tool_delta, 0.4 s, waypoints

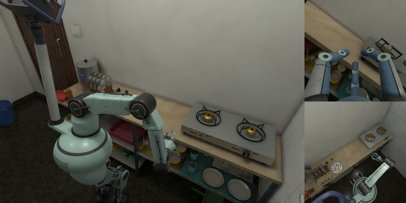R 126 837 803, 26 9 96, 97 -3 -26, 34, tips 0 -25 146, 21 12 146, -22 13 147. Base. Camera 917, 1 58 81, 100 -1 0

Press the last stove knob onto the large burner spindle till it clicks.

R531404579549489486501i500500500m500500500 B500500500
